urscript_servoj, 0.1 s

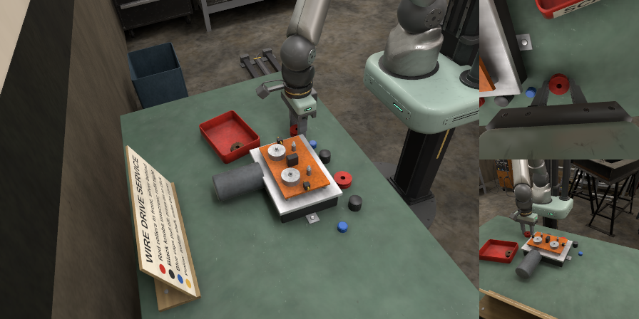R joints 4 26 23 124 -19 33 32, 439 110 16, 0 0 -100, 0 -100 0, 39. Torso joints 505. Camera 727 765 648, -13 -69 -71, -95 30 -12
servoj([0.0750, 0.4596, 0.4014, 2.1584, -0.3269, 0.5818, 0.5639])
rq_move(164)
set_torso([0.505])

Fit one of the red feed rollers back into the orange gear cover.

servoj([0.0806, 0.4502, 0.4072, 2.1582, -0.3195, 0.5904, 0.5572])
rq_move(255)
